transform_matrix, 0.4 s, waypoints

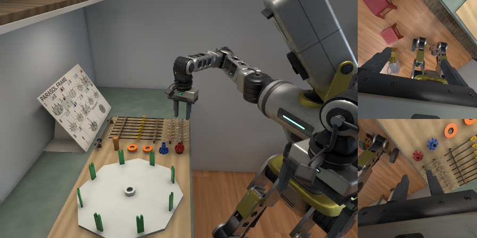R 253 -393 201, -1 0 -100, 65 -76 -1, 40. L 282 199 322, 0 0 -100, 0 -100 0, 110. Base. Camera 650 372 701, -38 -77 -52, -90 43 3
right matrix: 0.759 0.651 -0.006 0.253 0.651 -0.759 0.002 -0.393 -0.003 -0.006 -1.000 0.201; gripper: 0.040
left matrix: 1.000 0.001 0.000 0.282 0.001 -1.000 0.000 0.199 0.000 0.000 -1.000 0.322; gripper: 0.110
base: 0.000 0.000 0.000

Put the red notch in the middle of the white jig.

right matrix: 0.758 0.652 -0.001 0.261 0.652 -0.758 -0.003 -0.391 -0.002 0.001 -1.000 0.100
